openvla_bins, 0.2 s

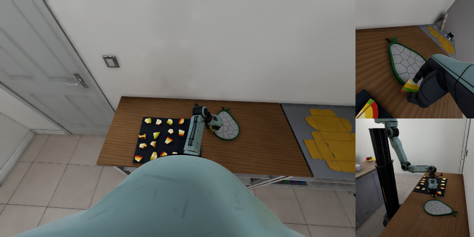R 240 60 983, -1 55 84, 99 -12 9, 16, tips 20 33 148, 20 81 150, 8 54 76, -14 51 68. Base. Camera 1762, 0 -55 -83

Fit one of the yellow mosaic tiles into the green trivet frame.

143 122 134 128 157 171 1 128 128 128 128 128 128 128 128 128 128 128 128 128 128 128
